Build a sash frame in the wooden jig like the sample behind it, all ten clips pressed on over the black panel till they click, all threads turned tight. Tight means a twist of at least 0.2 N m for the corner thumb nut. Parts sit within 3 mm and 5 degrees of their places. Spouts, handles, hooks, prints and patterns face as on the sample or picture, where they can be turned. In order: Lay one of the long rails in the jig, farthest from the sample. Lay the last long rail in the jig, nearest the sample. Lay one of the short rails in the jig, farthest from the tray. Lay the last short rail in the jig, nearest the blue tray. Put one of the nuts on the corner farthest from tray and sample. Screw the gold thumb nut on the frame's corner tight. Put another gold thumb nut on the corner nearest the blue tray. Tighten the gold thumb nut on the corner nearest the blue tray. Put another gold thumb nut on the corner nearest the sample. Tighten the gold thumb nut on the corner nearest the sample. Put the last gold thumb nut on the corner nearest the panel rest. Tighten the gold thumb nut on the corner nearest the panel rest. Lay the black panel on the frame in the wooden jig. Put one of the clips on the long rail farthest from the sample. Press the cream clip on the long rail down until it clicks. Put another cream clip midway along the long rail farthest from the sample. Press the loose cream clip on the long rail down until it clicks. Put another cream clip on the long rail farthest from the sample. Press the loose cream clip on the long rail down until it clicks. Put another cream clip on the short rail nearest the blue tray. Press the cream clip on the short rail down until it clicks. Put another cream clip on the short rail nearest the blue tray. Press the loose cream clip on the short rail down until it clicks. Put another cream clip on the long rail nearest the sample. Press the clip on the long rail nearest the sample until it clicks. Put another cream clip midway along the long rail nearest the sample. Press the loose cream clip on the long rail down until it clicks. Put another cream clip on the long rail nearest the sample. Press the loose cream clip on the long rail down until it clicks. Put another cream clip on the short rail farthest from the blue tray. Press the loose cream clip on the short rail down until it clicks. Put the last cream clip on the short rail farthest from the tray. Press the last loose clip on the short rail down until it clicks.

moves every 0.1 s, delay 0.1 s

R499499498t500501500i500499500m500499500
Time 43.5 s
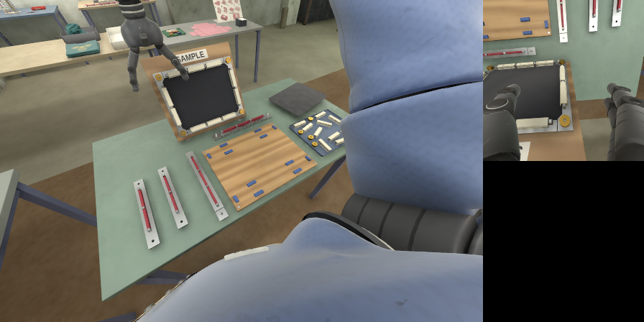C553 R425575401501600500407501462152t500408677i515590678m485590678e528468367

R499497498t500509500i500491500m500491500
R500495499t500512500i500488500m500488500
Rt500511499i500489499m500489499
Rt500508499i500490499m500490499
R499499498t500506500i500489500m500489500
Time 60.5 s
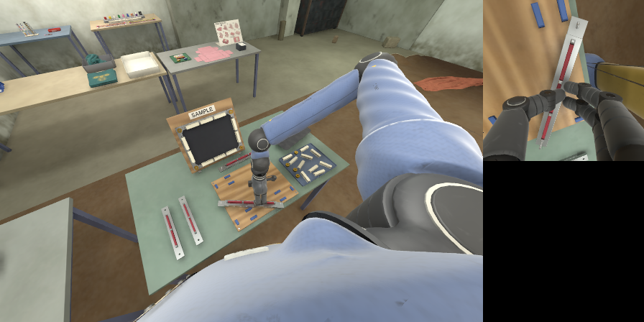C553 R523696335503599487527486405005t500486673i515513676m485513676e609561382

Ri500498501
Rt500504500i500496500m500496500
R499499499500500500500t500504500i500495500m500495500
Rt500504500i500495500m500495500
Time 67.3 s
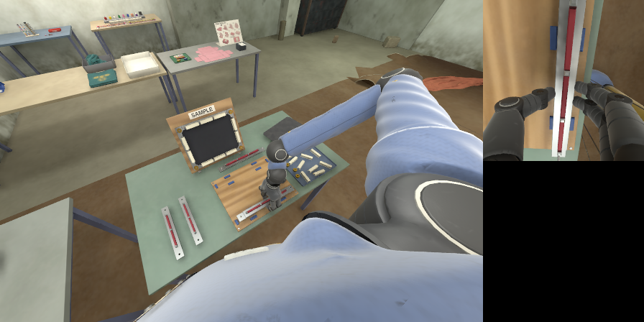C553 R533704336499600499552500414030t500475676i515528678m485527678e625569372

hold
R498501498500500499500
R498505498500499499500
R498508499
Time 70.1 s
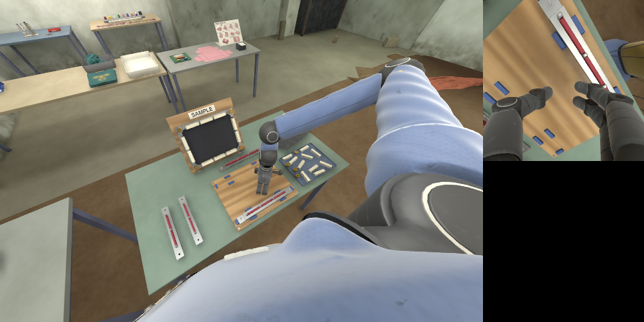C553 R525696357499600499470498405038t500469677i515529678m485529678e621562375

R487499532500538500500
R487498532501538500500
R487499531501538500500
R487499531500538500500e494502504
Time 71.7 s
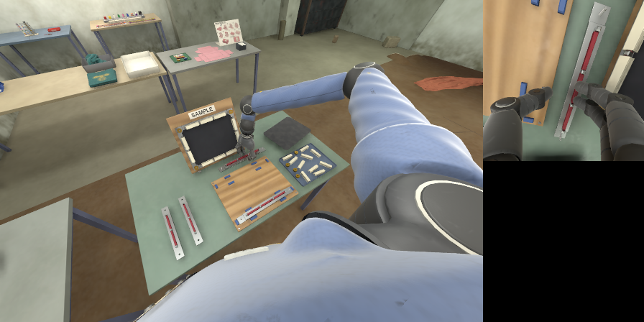C553 R506701412499600501441499581038t500469676i515529678m485530678e601570384

R497501505501508500500
hold
hold
hold
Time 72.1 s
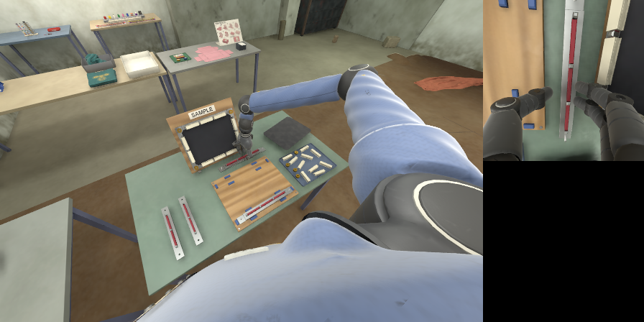C553 R505702414500600502450498586038t500469676i515529678m485530678e600571384

hold
hold
hold
R499498499
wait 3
R498503499499500500500
R497507498
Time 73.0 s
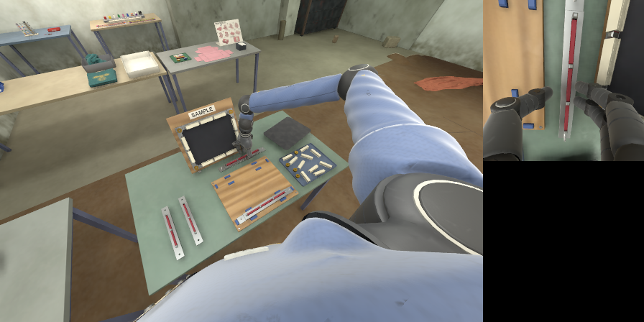C553 R504702414499600502449498586038t500469676i515529678m485530678e599571384

R497511497499500500500
R498512497
R499511498
R500506499500499500500
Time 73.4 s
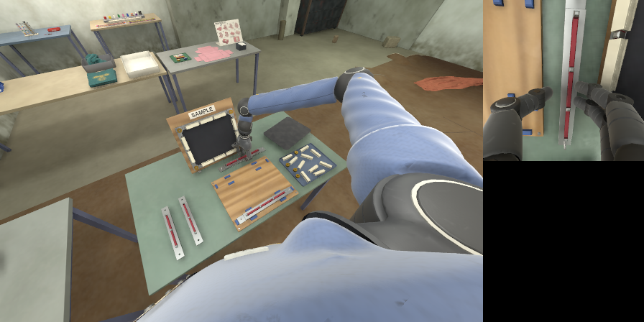C553 R504707414500600500449500586038t500469676i515529678m485530678e598574385

R501502497
R502500494
R504499492
R505498491
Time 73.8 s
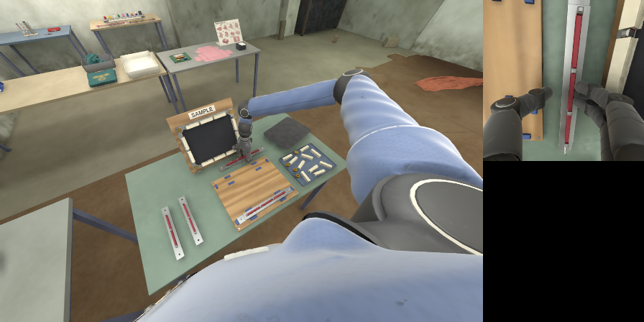C553 R504709413499600500449500586038t500469676i515530678m485530678e599575384

R504498492e503499499
R501497494e501498500
R498493500e499497501
R496490504501500500500
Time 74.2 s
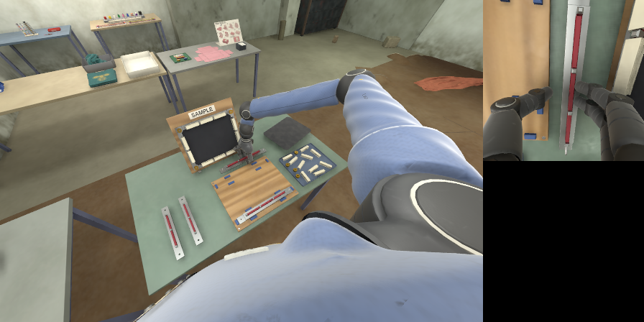C553 R505708410499600500449500586038t500469676i515530678m485530678e600574384

R495489507
R495490506501500501500
R496493504
R498497500501500500500
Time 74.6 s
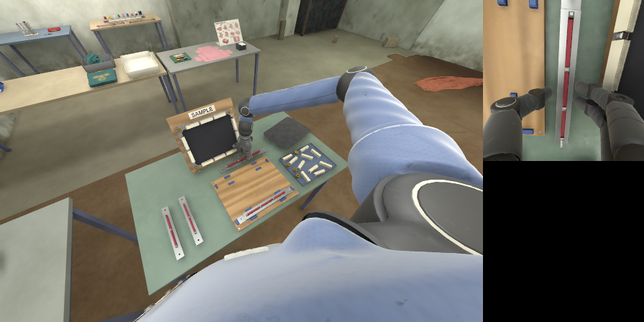C553 R504704413498600501449498586038t500469676i515530678m485530678e600572384

hold
hold
R496502497
R493507496
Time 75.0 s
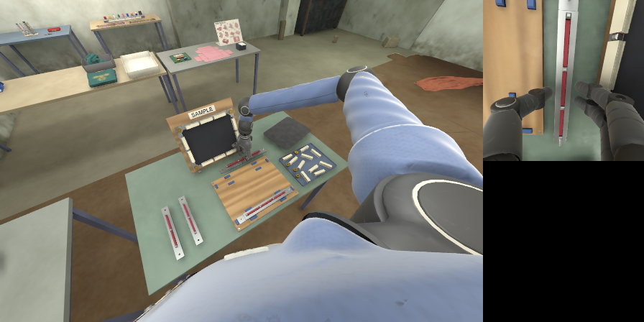C553 R504705414499600502449498586038t500469676i515530678m485530678e599573384

R494513496
R497515498
R499513498
R500509498t500503500i500496500m500496500
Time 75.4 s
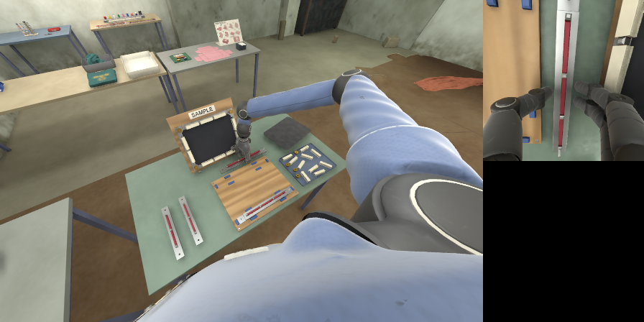C553 R502711413499600502449498586038t500469676i515529678m485530678e597577385

R500505499t500504500i500496500m500495500
Ri500501500
R499500499t500499500i500501500m500501500
Rt500507498i500495499m500495499
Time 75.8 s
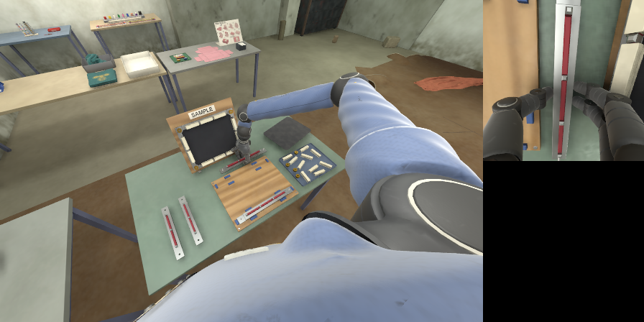C553 R502713413498600502449497586033t500471676i515526678m485527678e596578385

Rt500514496i500490497m500489497
R499499499t500519493i500485495m500485495
R499498499i500486496
R499493499t500519494i500486496e497495502
R501487499500499499500m500486496
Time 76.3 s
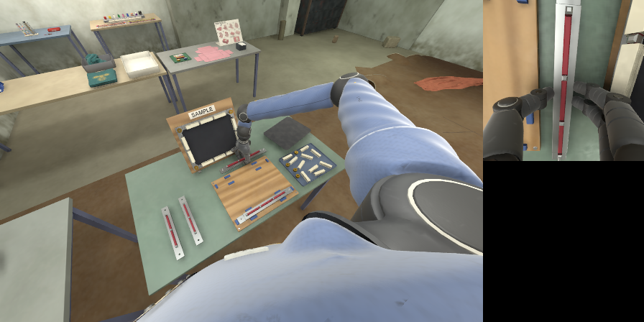C553 R502712413499600502449498586030t500473676i515525677m485526678e596577385

R508479498500494500500
R519475496500486500500
R534475495500476500500
R546480494500467499500
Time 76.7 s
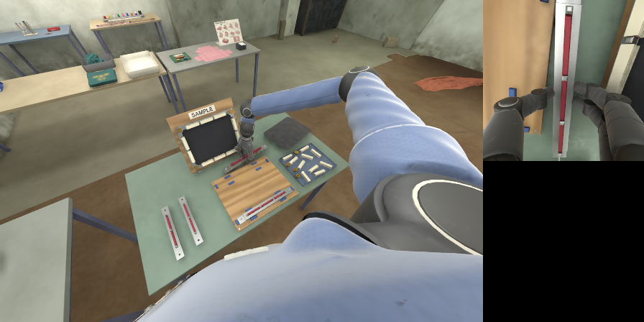C553 R510704412498600502432498574030t500473676i515526678m485526678e605570382

R554484493500463499500e545481481
R555484494500461500500e546480478
R555485493500460500500e545480476
R555486493500460499500
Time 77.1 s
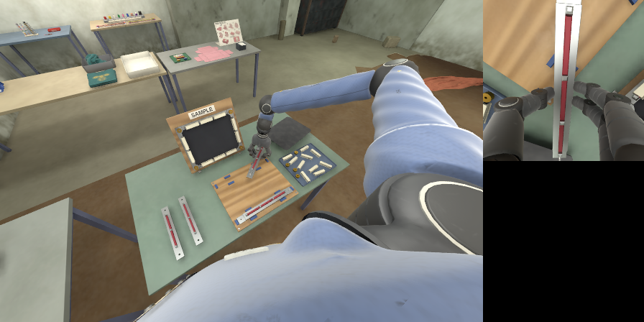C553 R532698409497600501403497526030t500473676i515526678m485526678e624562372

R555489494500460499500
R553493493500460499500
R547496492500460499500
R533497492500460499500e521493483
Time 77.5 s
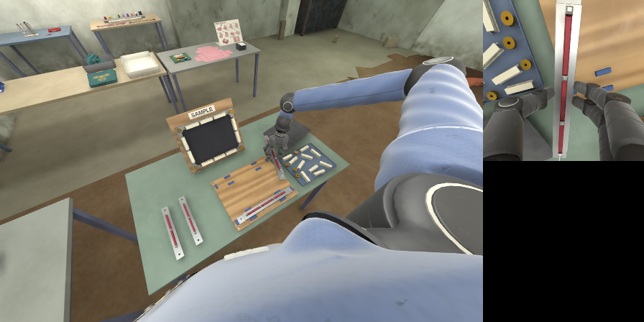C553 R555696406497600499405497468030t500473676i515526678m485526678e641558360

R504497490500460499500e502493499
R476498486500460499500e484496514
R456499484500460499500e471499524
R447501484500461499500e464502528
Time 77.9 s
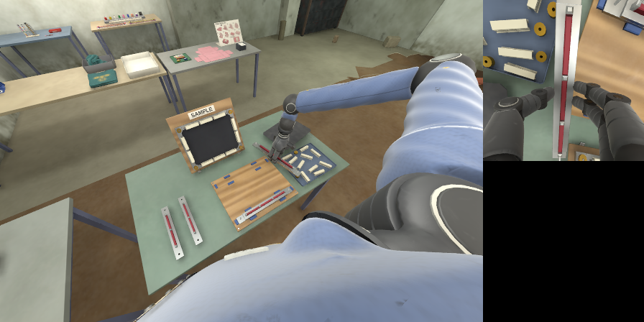C553 R549695402498600498440497420030t500473676i515526678m485526678e636555365

R444503483500460499500e458503530
R445506481500460500500e455503529
R445507482500460500500e453503528
R446507482500461500500e448504527
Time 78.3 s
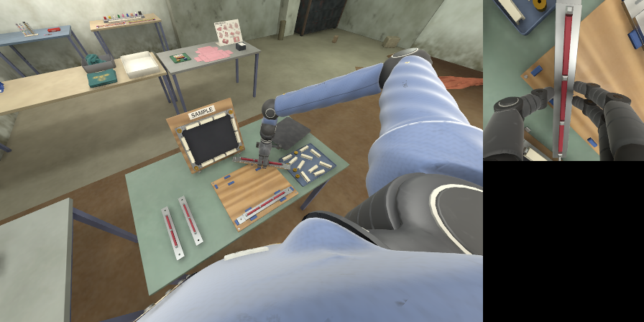C553 R526699395501600497494497400030t500473676i515526678m485526678e617557378

R446506483500462500500e449505524
R450506485500464500500e453505520
R462505487500472500500e463504514
R476502491500482501500e476501508
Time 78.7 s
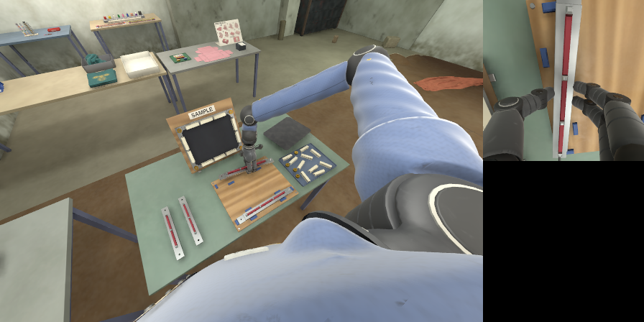C553 R507703389503600497544497410030t500473676i515526678m485526678e596559387

R489499494500492501500
hold
hold
R499498500500500500500
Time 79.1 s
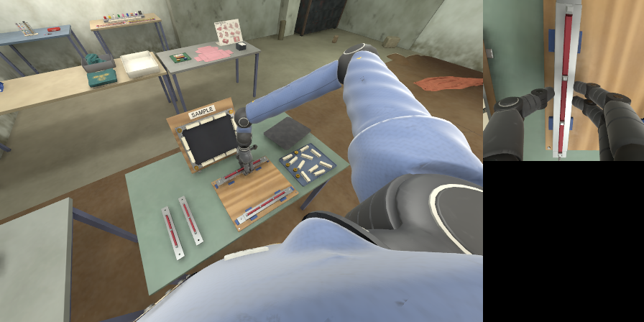C553 R504703388502600498550497414030t500473676i515526678m485526678e593558388

hold
R499500499500500501500
R500503499
R502507500499499501500
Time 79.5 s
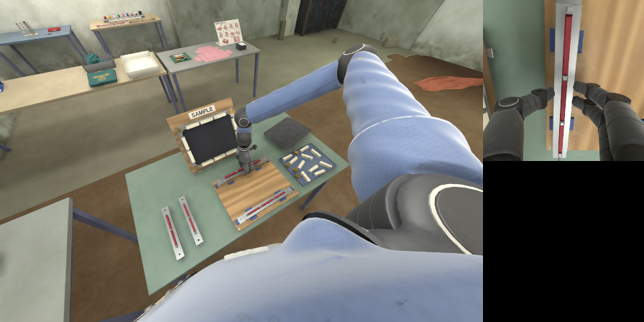C553 R504704388501600497550497414030t500473676i515526678m485526678e594559388

R501509500499499502500
R501510500
R500508500
R499505499
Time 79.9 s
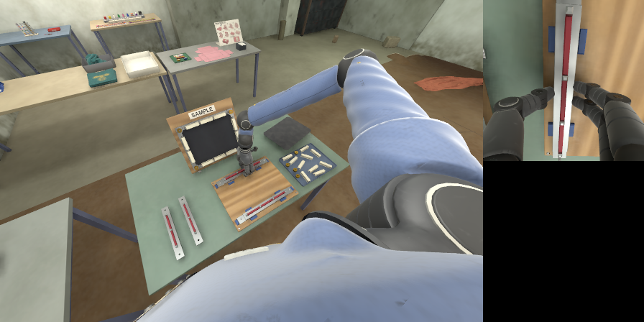C553 R504709389500600496551497414030t500474676i515526678m485526678e594562387

R498503498i500485496m500484495
R499502499
hold
hold
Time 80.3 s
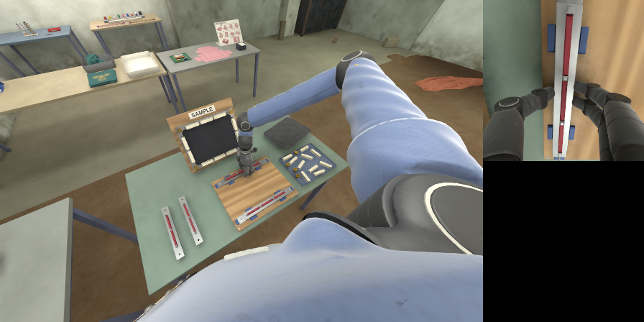C553 R504710389500600496551497414030t500473676i515526678m485526678e594562388

R499500499t500513495i500488497m500488496
Rt500504499i500496499m500496499
R500499499t500499500i500501500m500501500
Rt500498500i500502500m500502500
Rt500497500i500503500m500503500
Rt500496500i500504500m500504500
Rt500494500i500505500m500505500
Rt500493501i500503500m500503500
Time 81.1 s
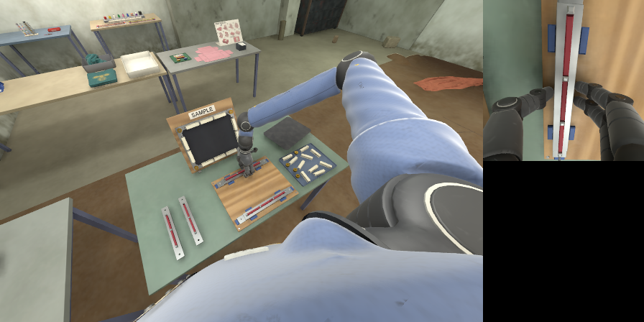C553 R504710389500600497551497414039t500470676i515531678m485531678e594563387

Rt500494501
Rt500495501
R499499499
hold
hold
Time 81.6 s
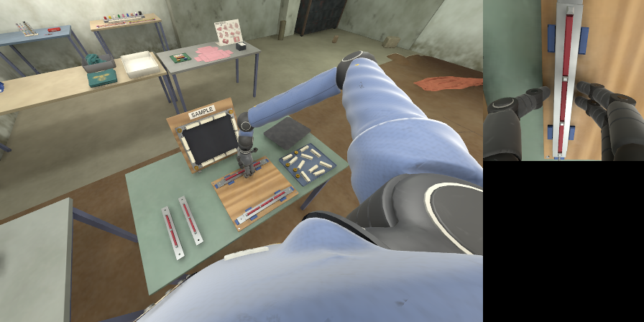C553 R504710389499600497551497414047t500464677i515533678m485533678e594563388

R499498499
R499497499t500499501
R499493498t500501500
R499487497i500501500m500501500
R495479494500503500500
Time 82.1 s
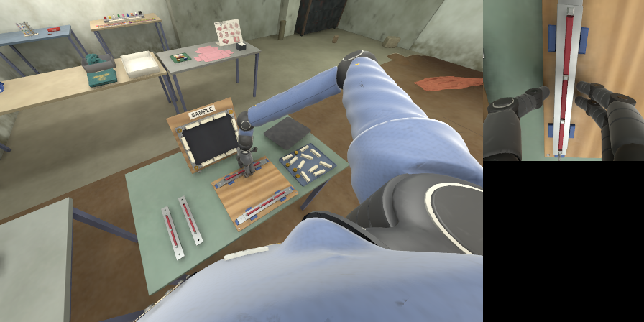C553 R504707389499600497551497414047t500464677i515533678m485533678e595561387

R490474488500507499500e497488502
R478475477500514499500e487492505
R465480466500521499500e474500508
R457487457500525499500e465507510
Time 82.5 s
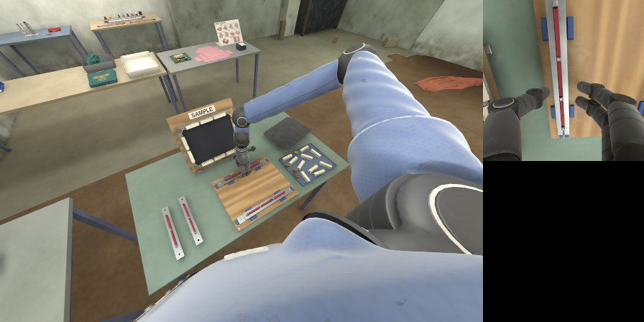C553 R495698380499600497533497406048t500464677i515534678m485534678e589558389

R454493453500527500500e458513509
R452497452499529500500e454517508
R453498452499530500500e451516507
R452499451499530500500
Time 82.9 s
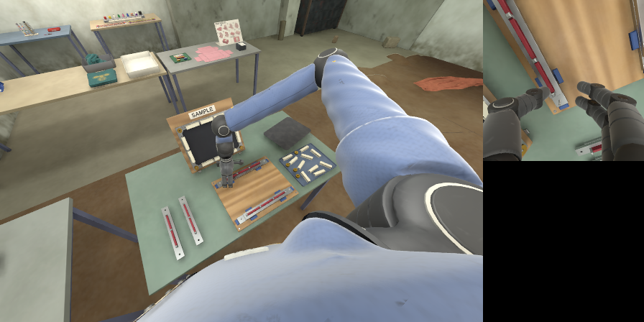C553 R475696361499600497492497400048t500464677i515534678m485534678e569564394

R452499450500530500500
R452498451500530500500
R453499451499530500500e440518496
R454500452499529500500e439516493
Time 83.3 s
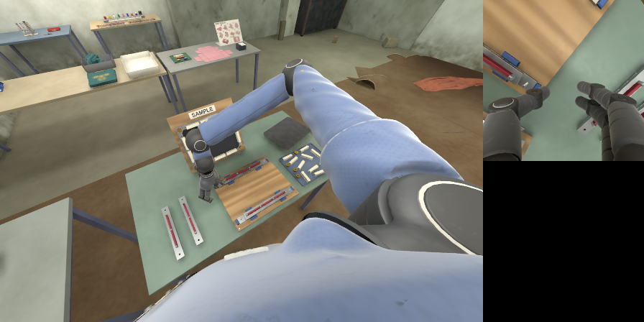C553 R455696341498600498450497413048t500464677i515534678m485534678e543572394

R454502453499529500500
R456507455500527500500
R460512459500525500500e448524484
R470511469500519500500e458508488
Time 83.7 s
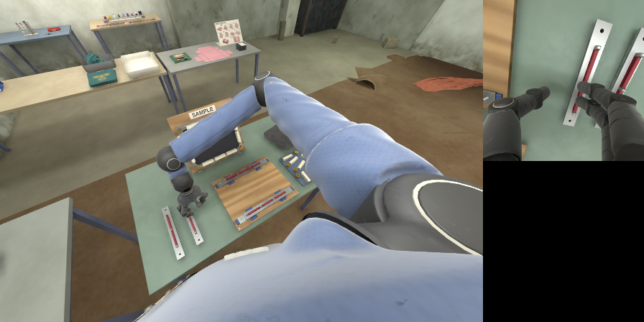C553 R437699323498600499420498440048t500464677i515534678m485534678e517581389

R481507480500512500500e470494493
R491503490e485490498
hold
hold
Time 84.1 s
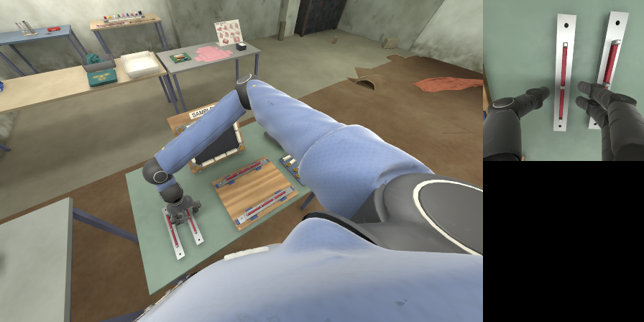C553 R432702318498600499414498449048t500464677i515534678m485534678e508579387

hold
R500503499500501500500
R499508499
R499513498500500500500
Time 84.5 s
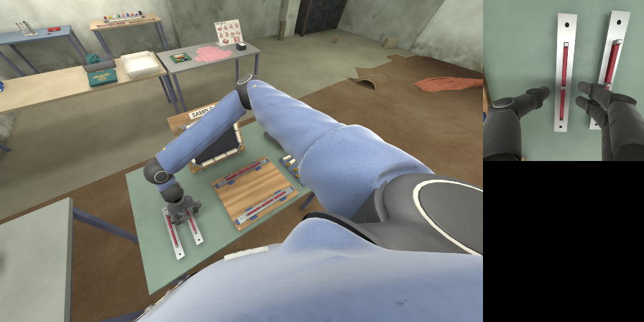C553 R432703318498600499414498449048t500464677i515534678m485534678e508580387

R500517498
R501517498
R500514499
R500510499
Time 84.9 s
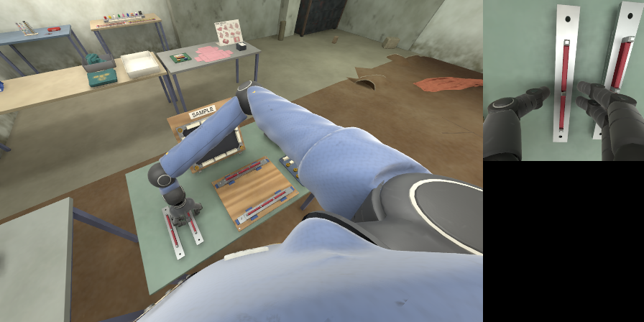C553 R432710318498600499414498449048t500464677i515534678m485534678e509585386

R500506499t500505500i500496500m500495500
R500503499i500495500m500494500
R499501499t500506500i500495500m500494500
Rt500506500i500495500m500494500
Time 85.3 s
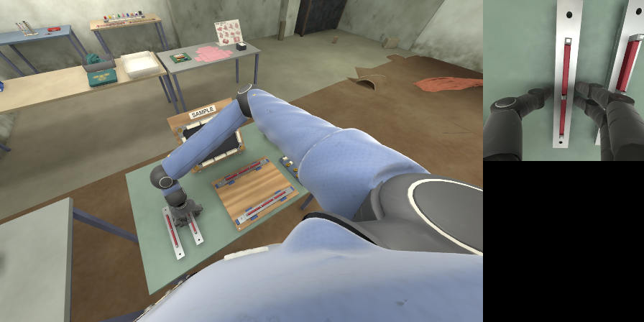C553 R432713318498600499414498449038t500469677i515530678m485529678e509587385

Rt500506500i500495500m500494500
R500500499t500502500i500495500m500500499
Rt500504498i500498499m500496498
Rt500512496i500493498m500490497
Rt500519493i500487495m500485495
R499498498t500520493i500486495m500484495
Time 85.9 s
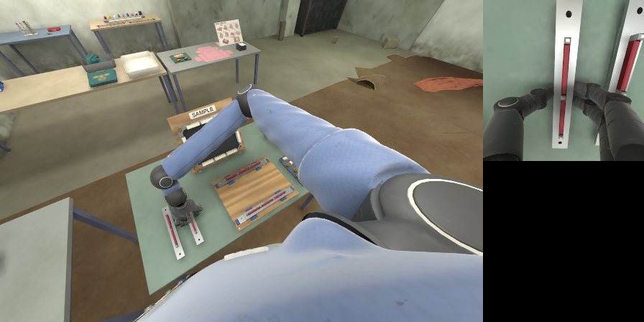C553 R432713318498600499414498449031t500473676i515526678m485526678e509587385

R499494498
R500488499
R507478502i500486496e508483507
R515470506e517477511
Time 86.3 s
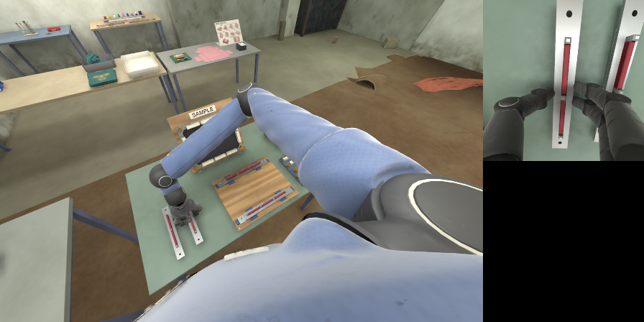C553 R433708318498600499414498449030t500473676i515526678m485526678e510584386

R528468512e532475515
R540470518e547476517
R550478521e558480516
R554488523e564485513
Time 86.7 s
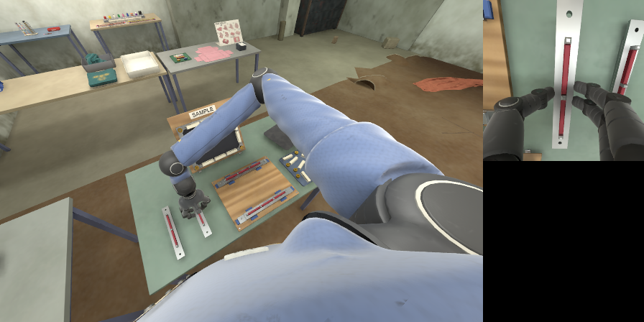C553 R449697325497600499414497449030t500473676i515526678m485526678e528574392

R557496524e570489510
R555501524e570494505
R553507523e570499501
R548511521e566503497
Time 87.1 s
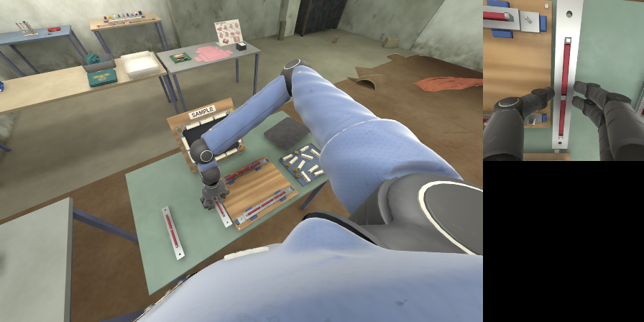C553 R472697336497600499414497449030t500473676i515526678m485526678e556571394

R536511515e549502496
R523507510e532499497
R509502504
R502500500
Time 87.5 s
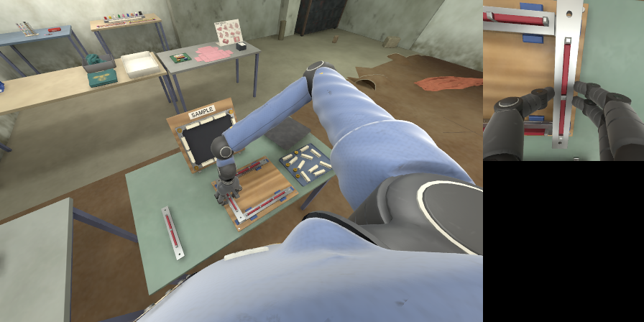C553 R483701340497600498414497449030t500473676i515526678m485526678e570571393

hold
hold
R500499499501500500500
R499501500
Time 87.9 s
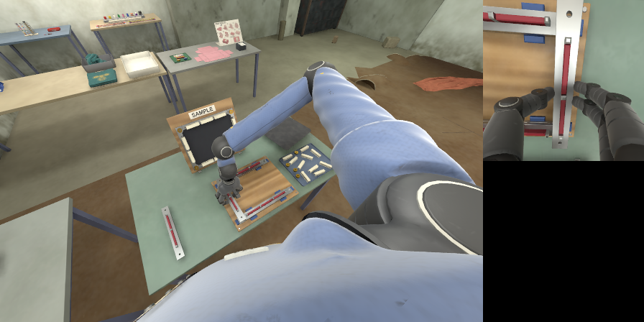C553 R484702340498600499414498449030t500473676i515526678m485526678e570572393

R499503500
R499504499
R499507499
R499511499
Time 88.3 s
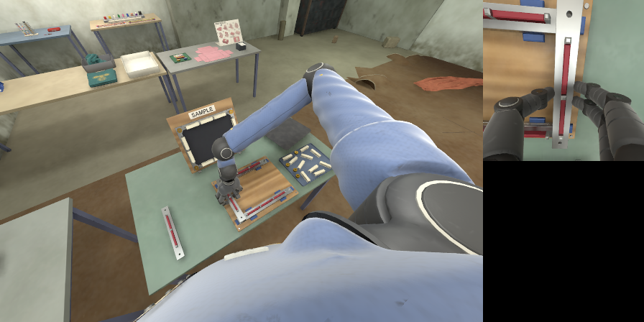C553 R483704341498600499414498449030t500473676i515526678m485526678e569574392

R499512499
R500510498
R500507499
R500504499
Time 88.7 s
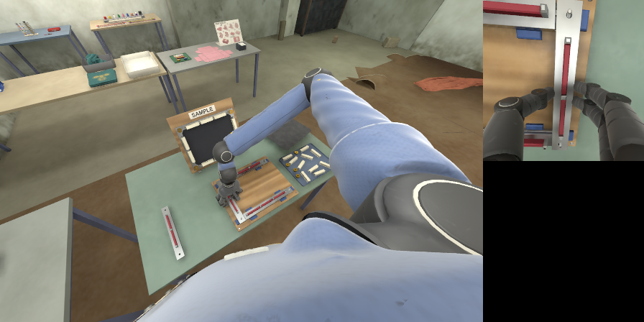C553 R483709341498600499414498449030t500474676i515526678m485526678e570577392

R499503499
hold
hold
hold
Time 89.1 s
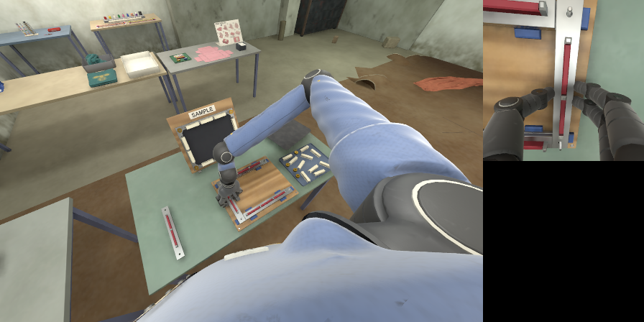C553 R483710341498600499414498449030t500473676i515526678m485526678e569578392

Rt500514495i500489497m500488497
Rt500505499i500496499m500496499
Rt500499500i500501500m500501500
R500498498t500498500i500502500m500502500
Rt500497500i500503500m500503500
R500497499t500496500i500504500m500504500
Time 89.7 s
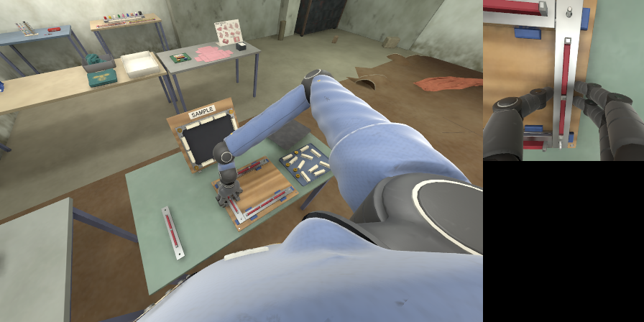C553 R483710341498600499414498449036t500470676i515529678m485529678e570578392

R500493499t500496500i500504500m500504500
R499488498t500497500
R495481496t500498500e498487503
R488476493t500498500i500502500m500502500e489485504
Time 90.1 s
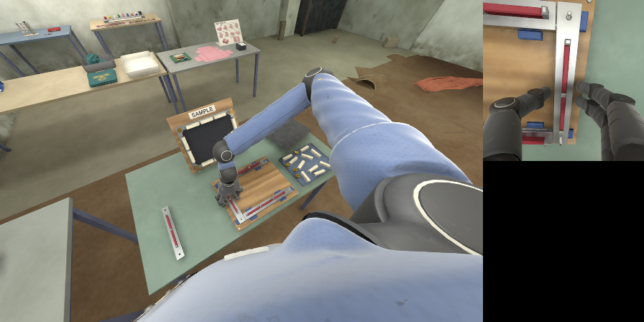C553 R483705340497600499414497449044t500466676i515532678m485532678e569575392

R475476486t500498500e472486506
R463480479
R452485473
R446491470e435503499
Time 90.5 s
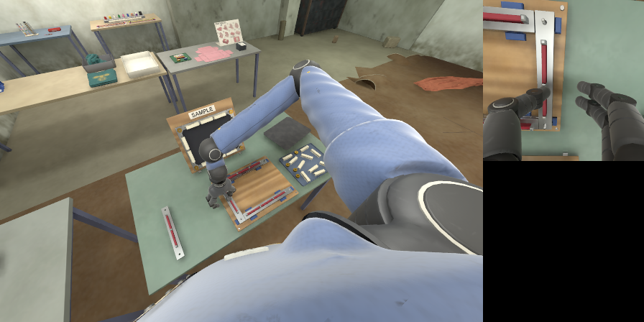C553 R468697333498600499414498449047t500465677i515534678m485534678e550571394

R445496469e434505495
R444498469e435508491
R445499469e439510488
R445499469e440508485
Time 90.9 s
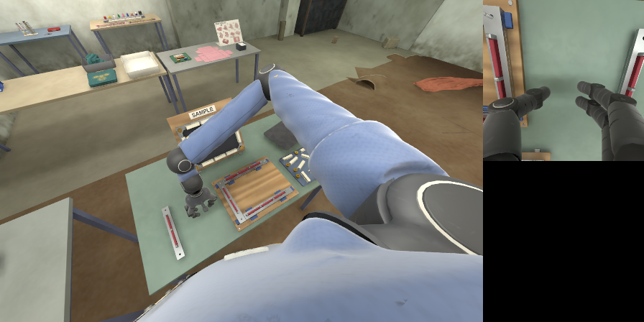C553 R445696321498600499414498449047t500464677i515534678m485534678e521574391

R445500469e442508482
R445503469e442506479
R448507471e441491478
R453510474e448491478
